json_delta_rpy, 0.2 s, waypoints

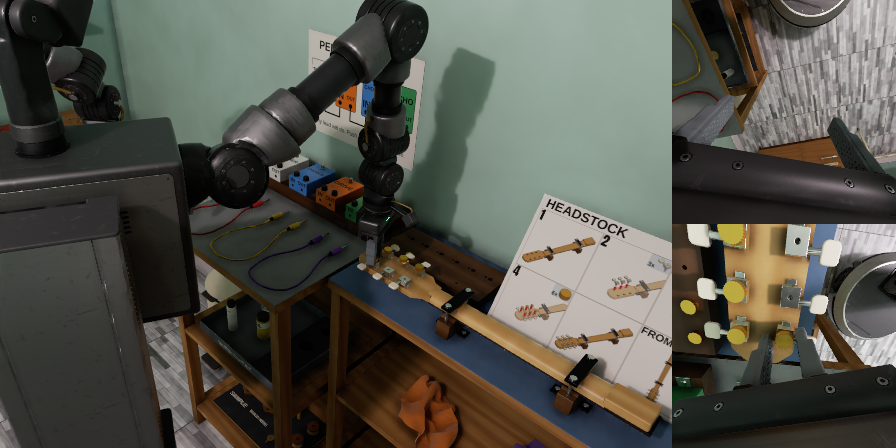R 205 -589 91, 0 0 -100, -72 69 0, 27. L 454 -52 211, 0 0 -100, 0 100 0, 110. Base. Camera -745 -138 829, 79 -30 -53, -33 -94 3

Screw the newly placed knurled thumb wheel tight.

{"right": {"position": {"x": 0.6, "y": 0.8, "z": -0.3}, "rotation": {"roll": 0.0, "pitch": 0.0, "yaw": 31.0}}, "left": {"position": {"x": 0.1, "y": 0.0, "z": 0.1}}, "base": {"forward": 0.2, "left": 0.1, "turn_left": 0.0}}
